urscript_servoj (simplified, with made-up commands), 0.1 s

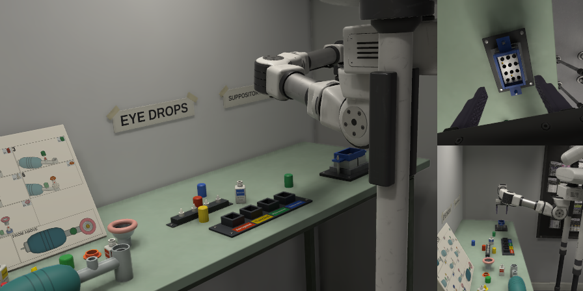R joints 10 99 88 80 81 93 0, 616 -458 149, -1 -1 -100, -100 0 1, 76. Torso joints 656. Base. Camera -300 870 485, 73 -64 -23, -67 -74 -8
servoj([0.1754, 1.7366, 1.5428, 1.3911, 1.4055, 1.6163, -0.0066])
rq_move(79)
set_torso([0.656])
set_base([0.000, 0.000, 0.0000])

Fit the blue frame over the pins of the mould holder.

servoj([0.1788, 1.7508, 1.5329, 1.3807, 1.3930, 1.6317, -0.0021])
